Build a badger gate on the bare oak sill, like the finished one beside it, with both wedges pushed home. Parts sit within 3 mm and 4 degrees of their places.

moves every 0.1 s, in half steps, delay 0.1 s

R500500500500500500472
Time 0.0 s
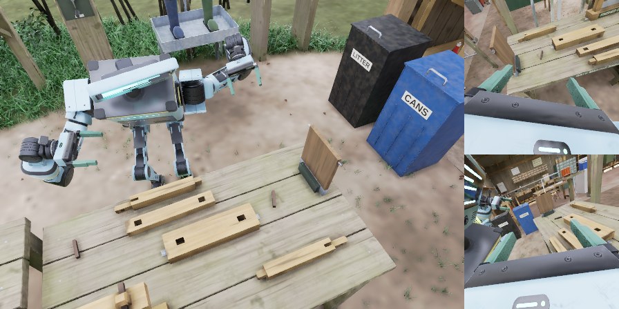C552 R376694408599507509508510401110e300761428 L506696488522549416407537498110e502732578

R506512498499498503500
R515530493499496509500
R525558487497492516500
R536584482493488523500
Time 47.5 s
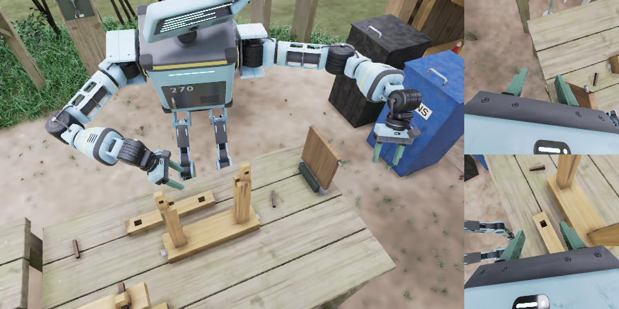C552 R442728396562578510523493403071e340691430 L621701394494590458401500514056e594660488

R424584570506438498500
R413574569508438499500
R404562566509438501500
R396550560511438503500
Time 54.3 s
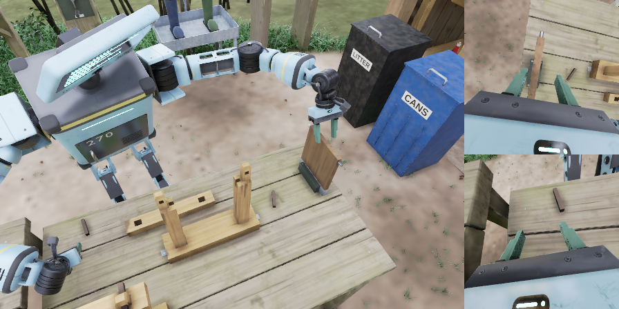C552 R343756339466571562588500547071e292691328 L578703423515590460406501465056e509661494

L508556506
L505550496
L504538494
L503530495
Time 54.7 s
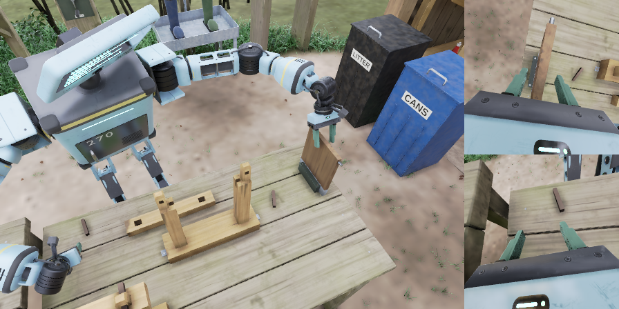C552 R343756339466571562588501547071e292691328 L580714424516590460407500464056e509663493

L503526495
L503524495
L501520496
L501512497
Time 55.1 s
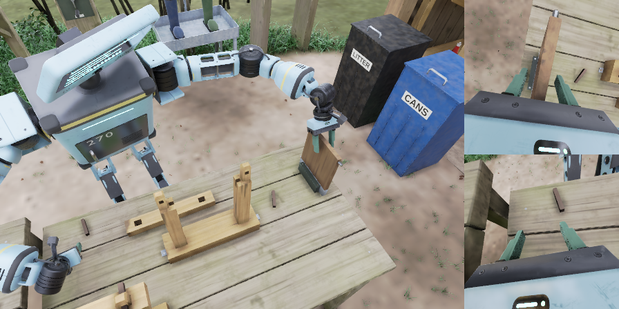C552 R343756340466571562588501547071e292691328 L580719423516590460407500464056e510665492

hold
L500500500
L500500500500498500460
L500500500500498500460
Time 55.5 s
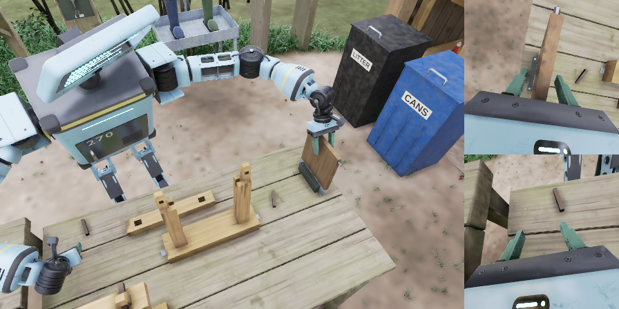C552 R343756340466571562588501547071e292691328 L580720423516590460407500464056e510665491

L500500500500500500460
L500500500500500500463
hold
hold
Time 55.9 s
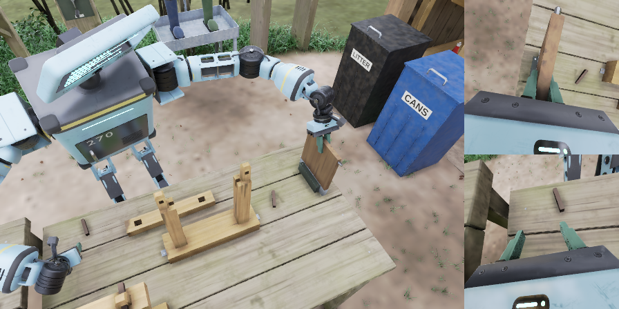C552 R343756340466571562588501547071e292691328 L580720423516590460407500463018e510665491

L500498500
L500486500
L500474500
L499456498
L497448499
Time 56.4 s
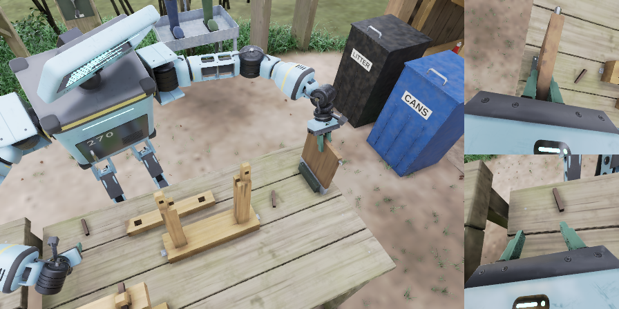C552 R344756340466571562588501547071e292691328 L580718423516591461407500463018e510665491

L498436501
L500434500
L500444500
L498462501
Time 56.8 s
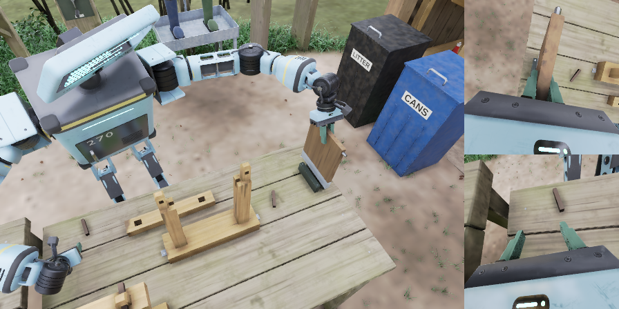C552 R343756340466571562588501547071e292691328 L580705423516591461407500463018e510662491

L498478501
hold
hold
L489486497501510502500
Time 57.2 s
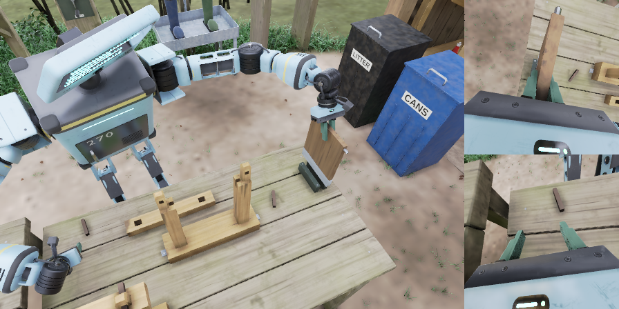C552 R343756340466571562588501547071e292691328 L580702423516590460407500463018e510661491

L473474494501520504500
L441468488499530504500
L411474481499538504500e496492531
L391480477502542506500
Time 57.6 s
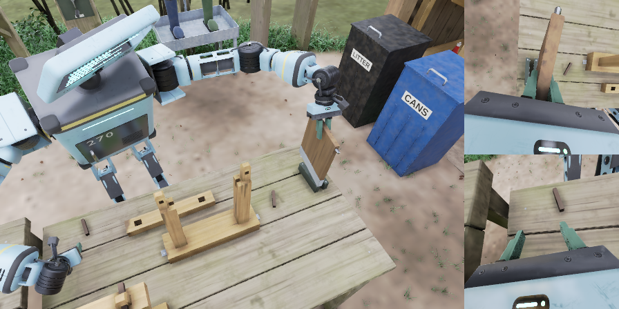C552 R344756339466571562588501547071e292691328 L571698421507591459402498479018e510660492

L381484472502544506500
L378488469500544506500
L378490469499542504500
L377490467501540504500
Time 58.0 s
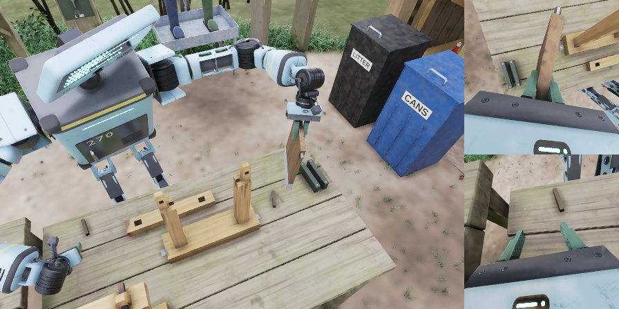C552 R343756339466571562588501547071e292691328 L547696415491591460401495511018e508660498

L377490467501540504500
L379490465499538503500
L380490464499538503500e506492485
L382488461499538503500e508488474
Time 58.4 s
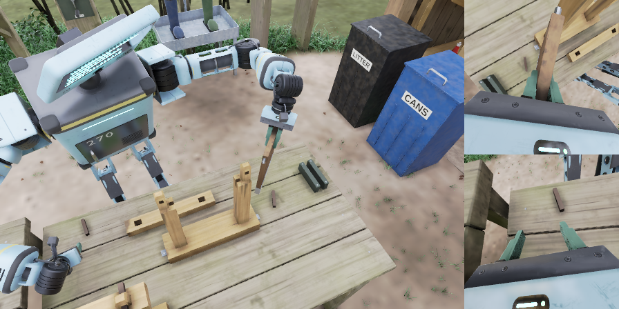C552 R343756339466571562588501547071e292691328 L521695408479591465408494539018e507660499

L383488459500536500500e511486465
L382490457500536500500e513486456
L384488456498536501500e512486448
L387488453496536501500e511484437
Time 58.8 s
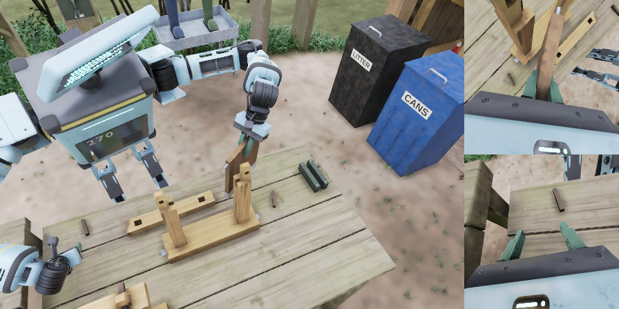C552 R343756340466571562588501547071e292691328 L496693399470591472422493562018e509658492

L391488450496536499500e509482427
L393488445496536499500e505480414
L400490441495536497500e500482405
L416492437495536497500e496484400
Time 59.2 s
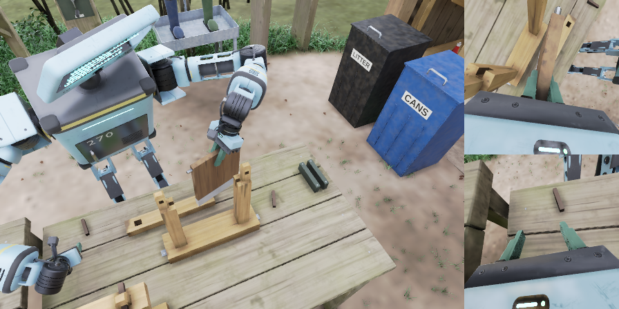C552 R343756340466571562588501547071e292691328 L473692388464590478441496581018e511654477

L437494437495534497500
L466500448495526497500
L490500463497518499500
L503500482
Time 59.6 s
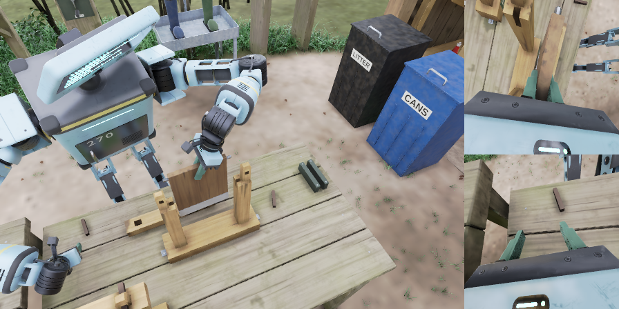C552 R343756339466571562588500547071e292692328 L462692375461591483461500592018e510652458

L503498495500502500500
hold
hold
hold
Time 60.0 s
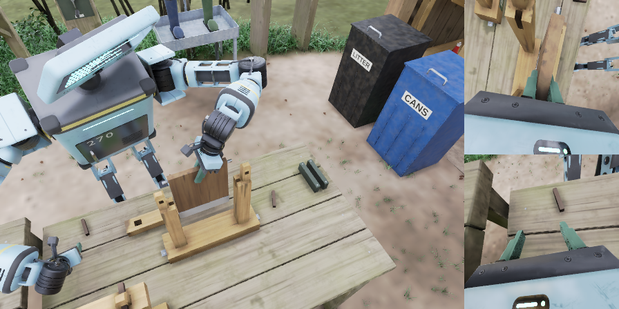C552 R343756339466571562588501547071e292692328 L462692374461591484463500593018e510653455

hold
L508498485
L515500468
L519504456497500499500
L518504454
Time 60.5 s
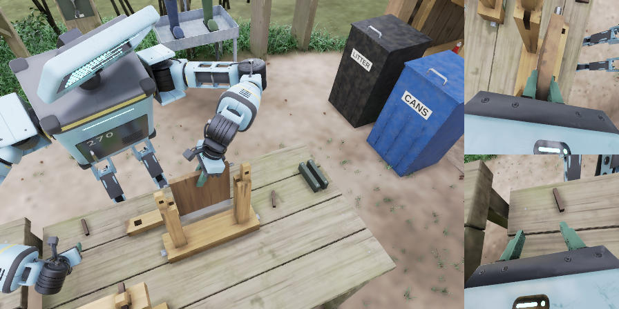C552 R343756340466571562588501547071e292692328 L464693370461591484463500593018e509653452

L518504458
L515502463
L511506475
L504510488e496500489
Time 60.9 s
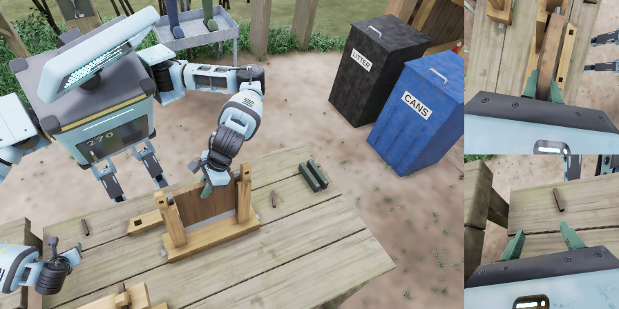C552 R343756339466571562588501547071e292692328 L468694361461591483463501593018e507654445

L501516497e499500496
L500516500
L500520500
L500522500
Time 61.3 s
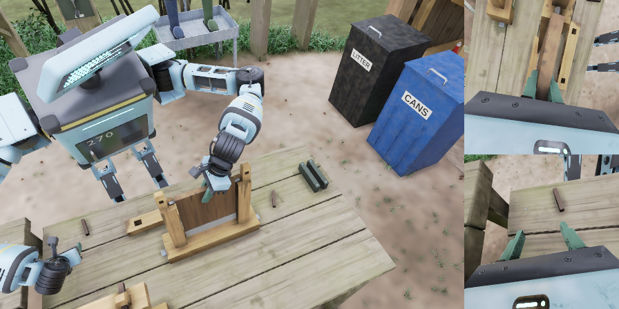C552 R343756339466571562588501547071e292691328 L468699360461591483463501593018e507655444

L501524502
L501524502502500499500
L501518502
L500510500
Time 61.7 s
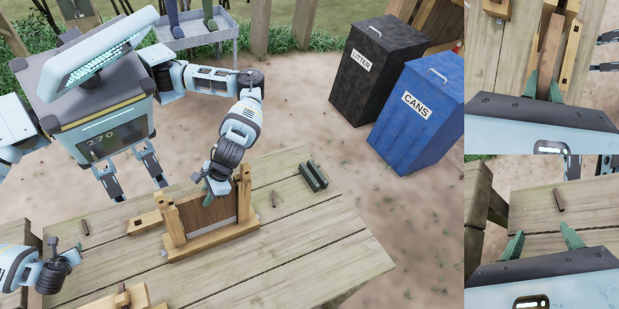C552 R343756340466571562588501547071e292691328 L468705360461591484463501593018e507658444

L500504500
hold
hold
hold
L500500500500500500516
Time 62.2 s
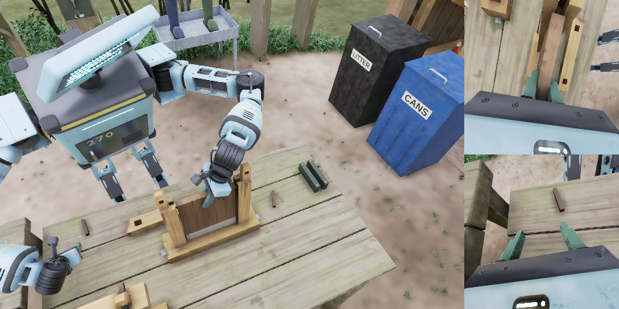C552 R343756340466571562588501547071e292691328 L468706360461591484463501593018e507659444

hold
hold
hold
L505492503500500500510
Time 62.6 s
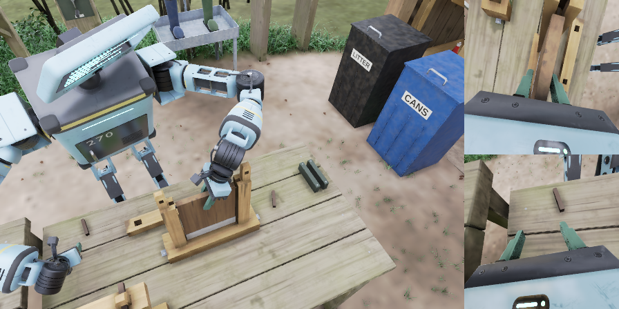C552 R343756340466571562588501547071e292691328 L468706360461591484463501593034e507659444

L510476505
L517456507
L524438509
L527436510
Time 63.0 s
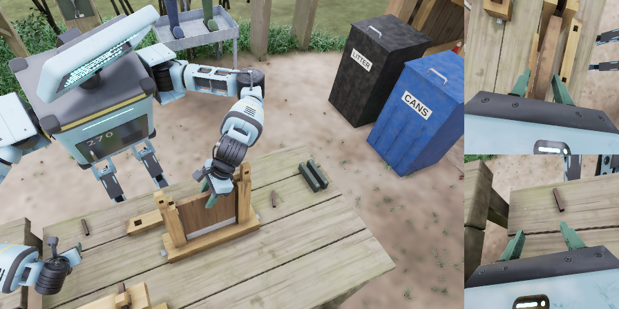C552 R343756340466571562588501547071e292691328 L470699361461591484463501593044e507656446

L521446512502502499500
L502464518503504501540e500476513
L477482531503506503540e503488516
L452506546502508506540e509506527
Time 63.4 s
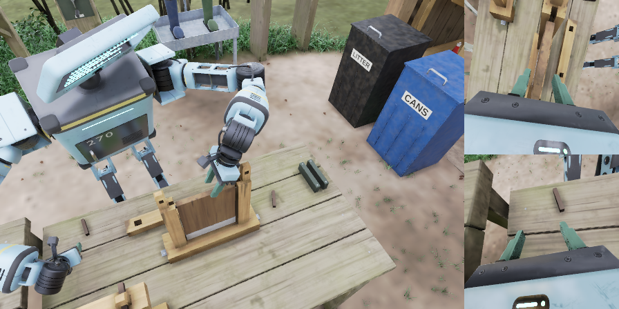C552 R343756339466571562588500547071e292691328 L473689364460591485465500594057e508652448

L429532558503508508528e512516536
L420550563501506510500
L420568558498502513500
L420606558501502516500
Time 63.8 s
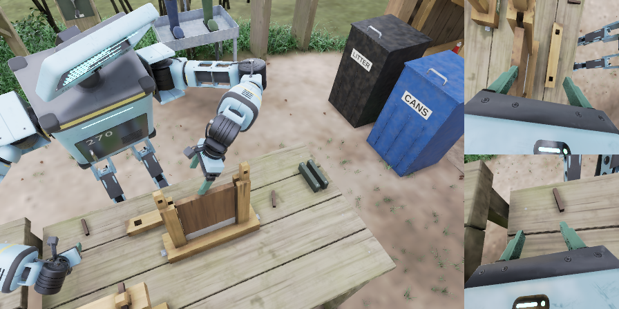C552 R343756339466571562588500547071e293691328 L461693374456589485468500595092e510654455

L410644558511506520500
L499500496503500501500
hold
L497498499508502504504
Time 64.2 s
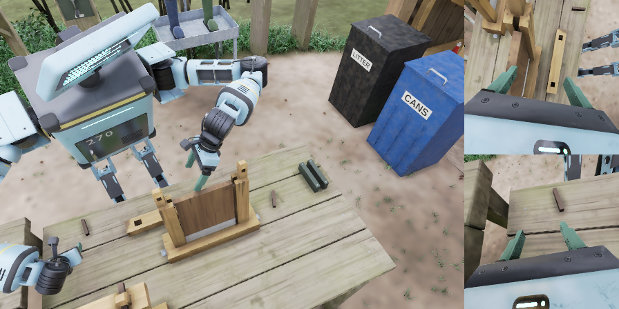C552 R343756340466571562588501547071e293691328 L459693375457586472464512593092e511656461

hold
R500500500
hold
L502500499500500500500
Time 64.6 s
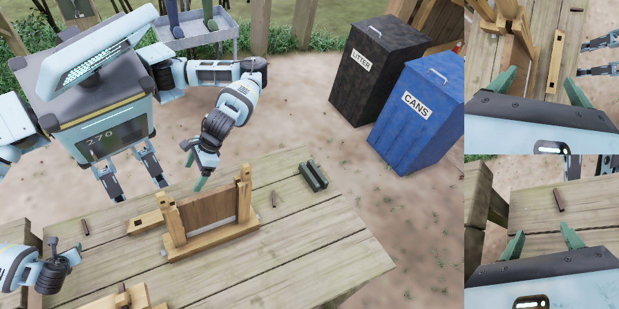C552 R343756340466571562588501547071e292691328 L458694375455586476465508593096e511656460

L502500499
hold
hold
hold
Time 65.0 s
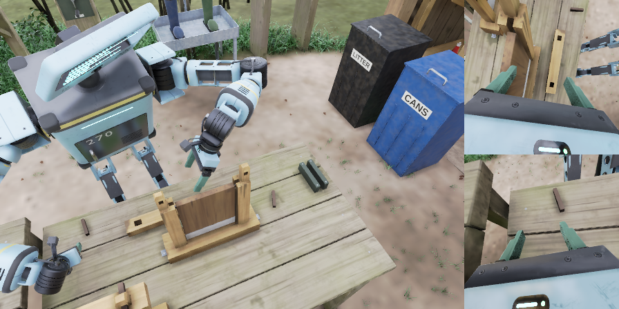C552 R343756340466571562588501547071e292691328 L458694375455586476465508593096e511656460

hold
hold
hold
hold
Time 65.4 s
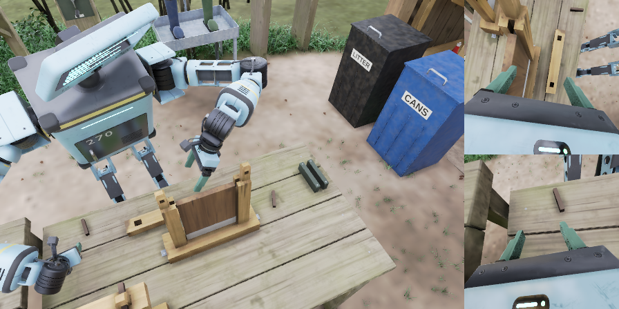C552 R343756340466571562588501547071e293691328 L458694375455586476465508593096e511656460

hold
hold
hold
hold
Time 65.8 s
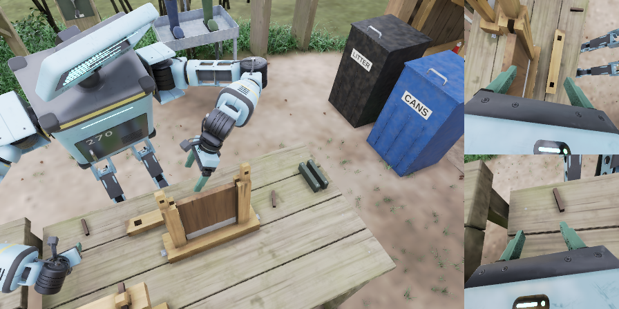C552 R343756340466571562588501547071e293691328 L458694375455586476465508593096e511656460

hold
hold
hold
hold
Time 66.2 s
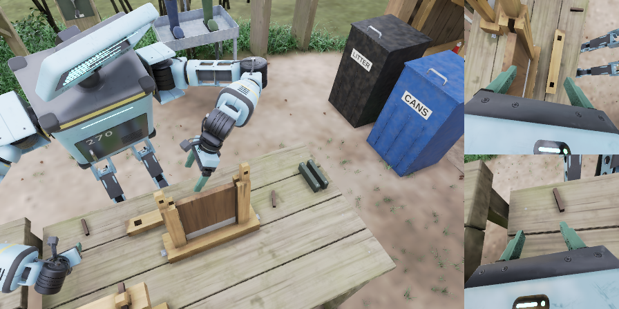C552 R343756340466571562588501547071e293691328 L458694375455586476465508593096e511656460

hold
hold
hold
hold
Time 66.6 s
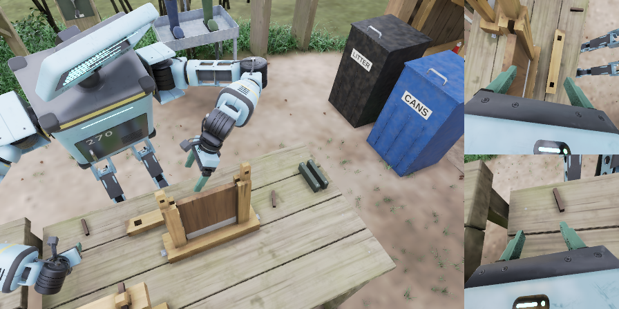C552 R343756340466571562588501547071e293691328 L458694375455586476465508593096e511656460

hold
hold
hold
hold
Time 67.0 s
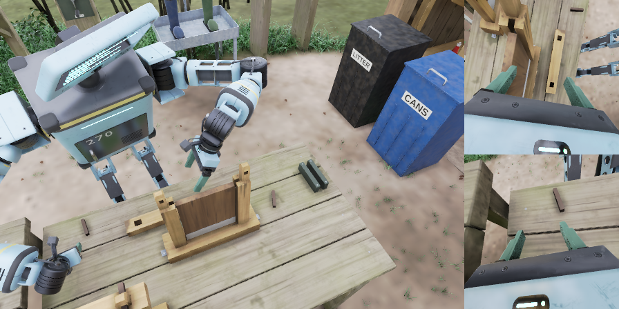C552 R343756340466571562588501547071e293691328 L458694375455586476465508593096e511656460

hold
hold
hold
hold
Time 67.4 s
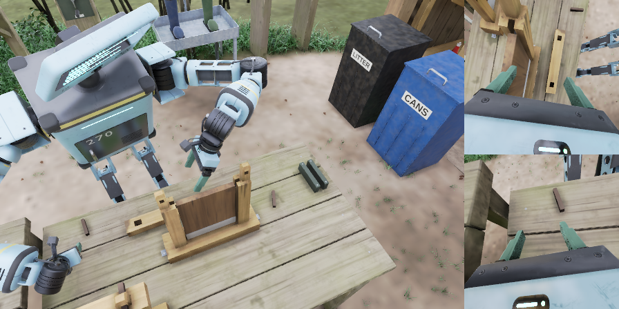C552 R343756340466571562588501547071e293691328 L458694375455586476465508593096e511656460

hold
hold
hold
hold
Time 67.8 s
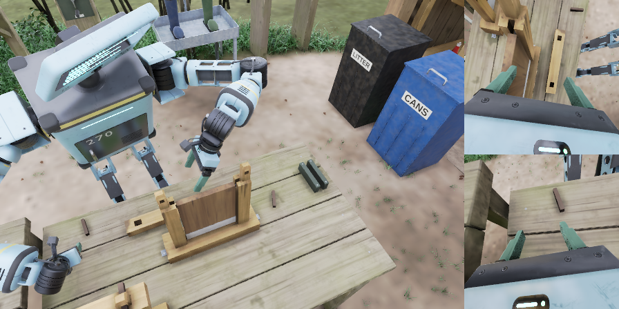C552 R343756340466571562588501547071e293691328 L458694375455586476465508593096e511656460

hold
hold
hold
hold
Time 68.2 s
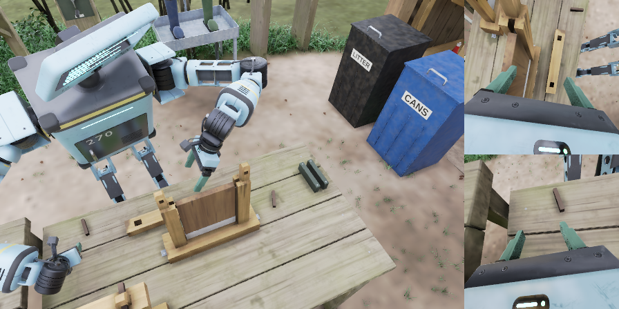C552 R343756340466571562588501547071e293691328 L458694375455586476465508593096e511656460

hold
hold
hold
hold
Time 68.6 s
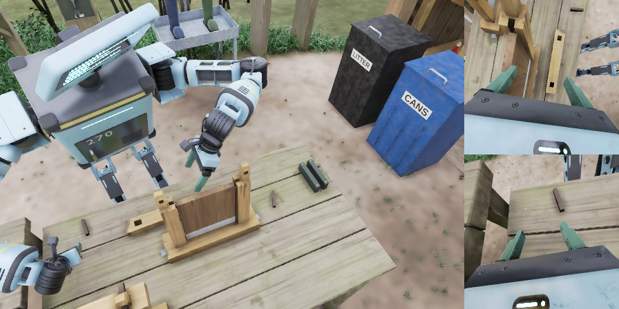C552 R343756340466571562588501547071e293691328 L458694375455586476465508593096e511656460

hold
hold
hold
hold
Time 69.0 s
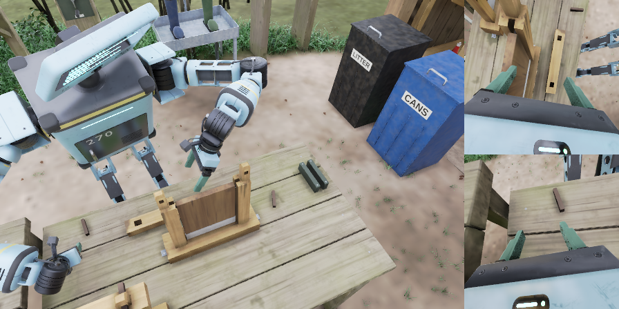C552 R343756340466571562588501547071e293691328 L458694375455586476465508593096e511656460

hold
hold
hold
hold
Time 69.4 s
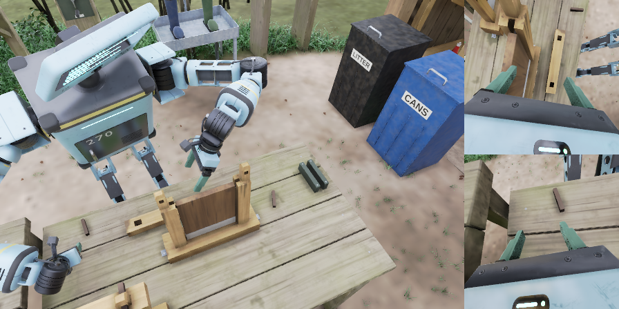C552 R343756340466571562588501547071e293691328 L458694375455586476465508593096e511656460

hold
L494498515
L490500527
L485510526501502502500
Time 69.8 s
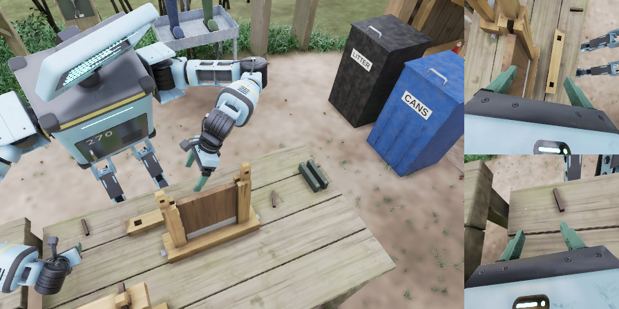C552 R343756340466571562588500547071e293691328 L458694377455586476465508593096e511656462

L483528518501502502496
L476556510501504504500
L470580506500504506500e501530497
L463596502501502508500e498538488
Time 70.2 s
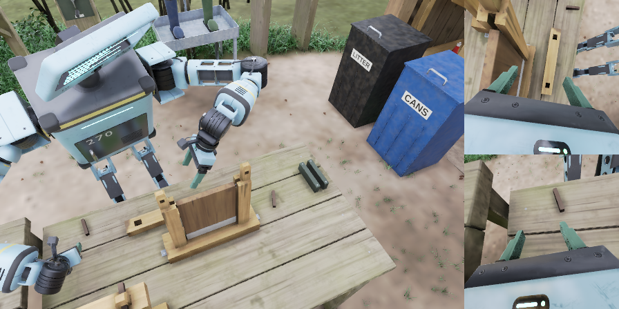C552 R343756340466571562588500547071e293691328 L454700381454586477466507594092e511659463

L459604503501502508500e497546486
L457608504499500511500e496554489
L457610510500498513500e496558493
L453606516498496513500e492558496
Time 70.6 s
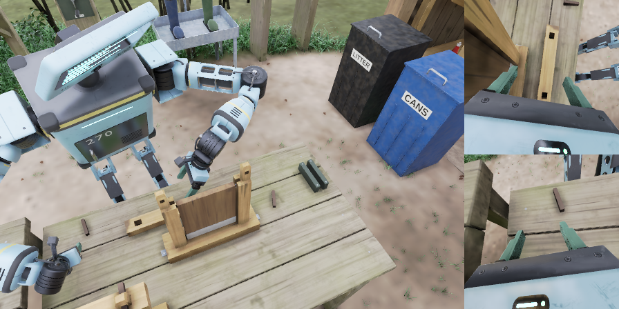C552 R343756340466571562588501547071e293691328 L444725381447582478467504594092e511672461

L451602518499496515500
L457592516499494515500
L464580512500494513500
L472558505501496508500
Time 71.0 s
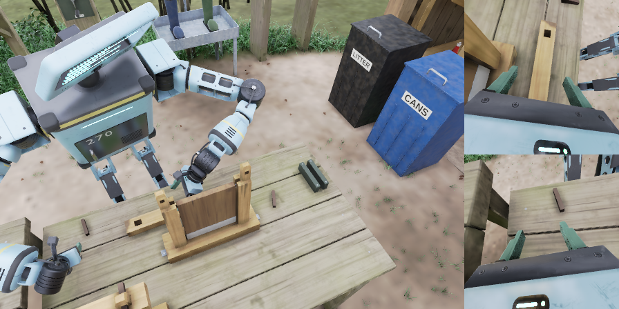C552 R343756340466571562588501547071e293691328 L436744384440576476464501593092e509682461

L481538500500498506500
L493520498
hold
hold
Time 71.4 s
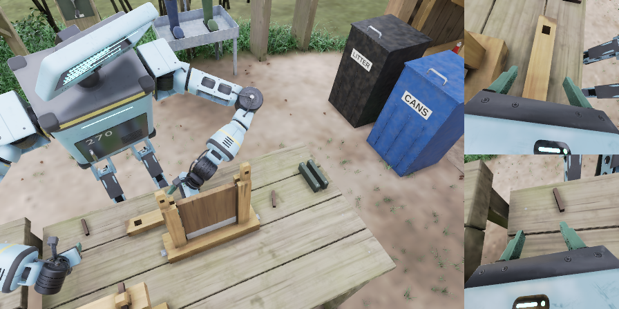C552 R343756340466571562588501547071e293691328 L431753385436573475462499593092e507688460

hold
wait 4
Re497508499 L494518496e500518494
L486538490497498499500e495530485
L482550489e489534480
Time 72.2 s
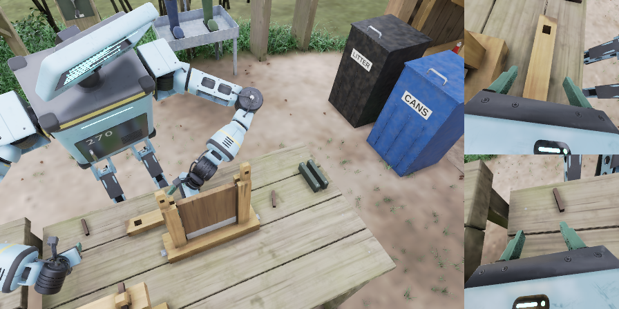C552 R343756340466571562588501547071e292692328 L430756384436573475462499593092e507692458

L482550489e485528480
L483544493
L488532496
L492524496
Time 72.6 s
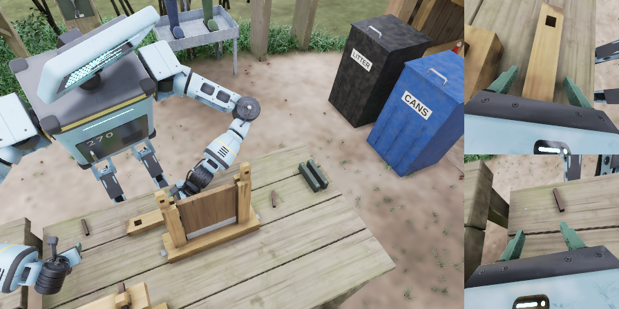C552 R343756340466571562588501547071e292692328 L427765382437573474462500592092e504697454

L493522498
hold
L500504500
L500500500
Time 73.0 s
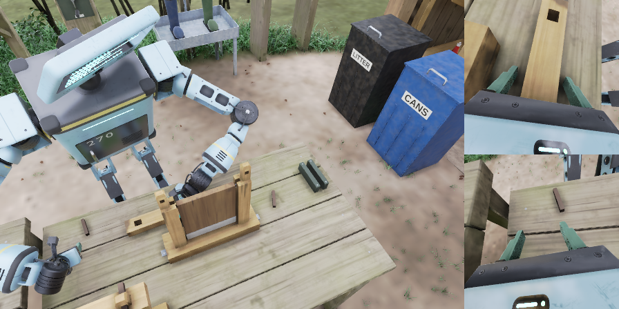C552 R343756340466571562588501547071e292692328 L426769382437573473461500592092e503699454

L500500500500500500460
L500500500500500500460
L500500500500500500460
L500500500500500500460
L500500500500500500460
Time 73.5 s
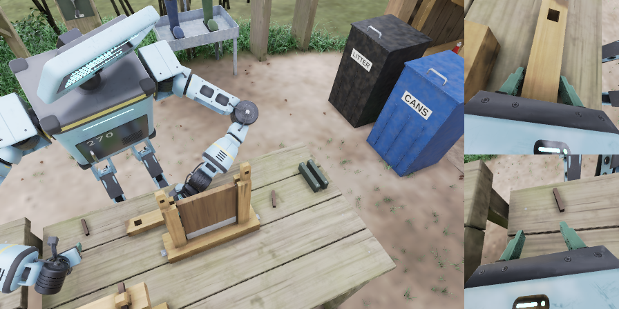C552 R343756340466571562588501547071e292692328 L426769382437573473461500592056e503699454

L498500501500500500490
L500492500500500500490
L500476500500500500490
L499456498
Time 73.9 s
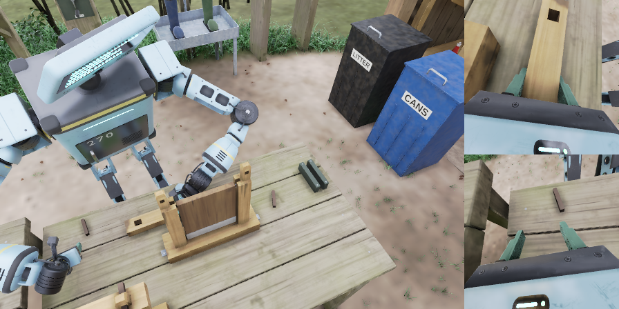C552 R343756340466571562588501547071e292692328 L426769382437573474461500592056e503699454

L499440498
L501436497
L502444499e511470503
L500464500e509478501
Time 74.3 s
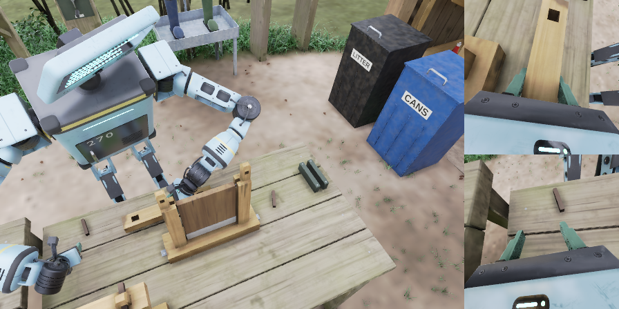C552 R343756340466571562588500547071e292692328 L426758382437573473461501592056e505694455

L498482501
hold
hold
hold
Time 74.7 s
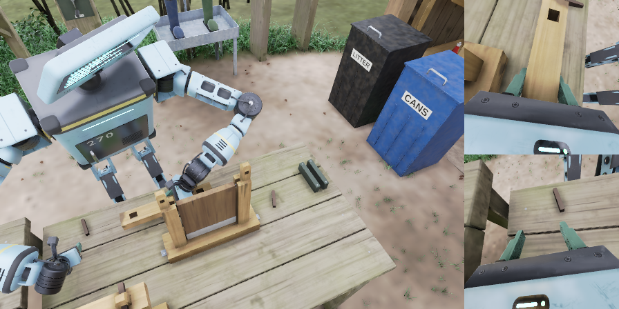C552 R343756340466571562588501547071e292692328 L426753382437573473461500592056e506691454

L504480499
L508456497
L517428494
L529410492501502502500
